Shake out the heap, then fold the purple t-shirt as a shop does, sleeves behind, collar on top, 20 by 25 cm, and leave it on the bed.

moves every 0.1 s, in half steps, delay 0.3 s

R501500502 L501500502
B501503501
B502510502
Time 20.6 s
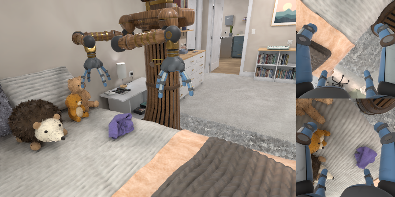C522 R400586559500600500573500431195t500390679i609500679m500609679r391500679e351510651 L529580476500600500427500569195t500610679i610500679m500390679r390500679e453521546

R501502502 B504520504
B506530507
B509539509
B510547511
B511553512
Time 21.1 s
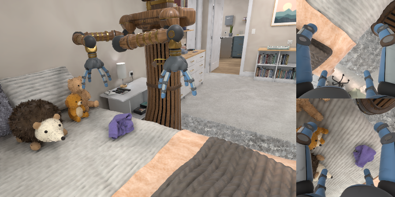C522 R403585553501600500573499432195t500390679i609500679m500609679r391500679e354510646 L533579472501600500427501568195t500610679i610500679m500390679r390500679e456521542

L502502503 B512556512
B512558513
B512559514
B512559514
B511556513
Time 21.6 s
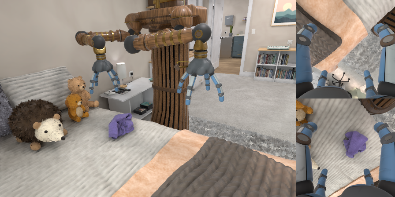C522 R426586524500600500576500435195t500390679i609500679m500609679r391500679e371510617 L560580449500600500424500565195t500610679i610500679m500390679r390500679e477521518

B511552512
B510546511
B508538509
B506529506
R497500507 B504520504
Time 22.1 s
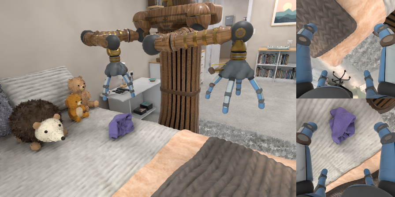C522 R453586494500600500579500439195t500390679i609500679m500609679r391500679e393510584 L590580426500600501421500561195t500610679i610500679m500390679r390500679e504521490

B502510503
hold
hold
hold
hold
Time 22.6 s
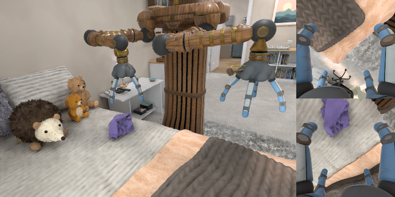C522 R463585483500600500581500441195t500390679i609500679m500609679r391500679e403510570 L601580418500600501419500559195t500610679i610500679m500390679r390500679e517521478

hold
hold
hold
hold
hold
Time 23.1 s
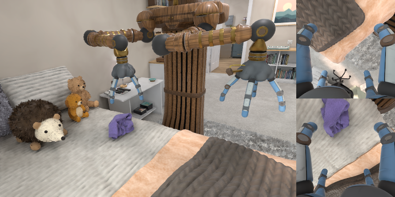C522 R463586483500600500581500441195t500390679i609500679m500609679r391500679e403510569 L601580418500600500420500559195t500610679i610500679m500390679r390500679e517521478

Ri503500499r497500499
Ri513500494r487500494
Ri523500489r477500489
Ri526500486r474500486
Ri522500486r478500486
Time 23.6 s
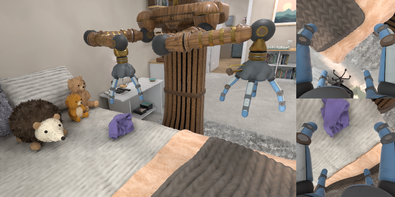C522 R463586484500600500581500441195t500390679i611500679m500609679r389500679e403510569 L601580418500600500420500559195t500610679i610500679m500390679r390500679e517521478

Ri516500488r484500488
hold
hold
Rt500501500
R497502502t500506500m500494500
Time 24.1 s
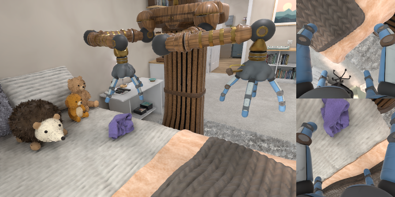C522 R463586484500600500581500441195t500390679i643500660m500609679r357500660e403510569 L601580418500600500420500559195t500610679i610500679m500390679r390500679e517521478

R491506501t500511500m500489500
R486508500t500512500m500489500
R481510501t500509500m500489500
R477512498t500506500m500489500
R476512499t500505500m500489500
R476514499500502500500t500505500m500489500
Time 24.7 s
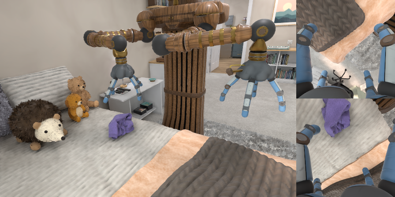C522 R461586483500600500581500441179t500401679i645500658m500599679r355500658e403511570 L601580418500600500420500559195t500610679i610500679m500390679r390500679e517521478

R474516498t500507500m500489500
R476516499t500507500m500489500
R476516499t500508500m500489500
R476518499t500508500m500489500
R477518501498502501500t500508500m500489500e498504504
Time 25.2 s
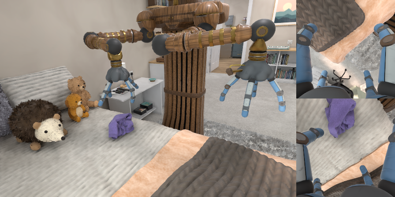C522 R454590482500600501580500440154t500410679i645500658m500584679r355500658e401513572 L601580418500600500420500559195t500610679i610500679m500390679r390500679e517521478

R478518500t500508500m500488500e498500504
R480520499t500508500m500488500
R480522499t500508500m500488500
R480522499t500509500m500488500
R481522501500502500500t500511500m500494500
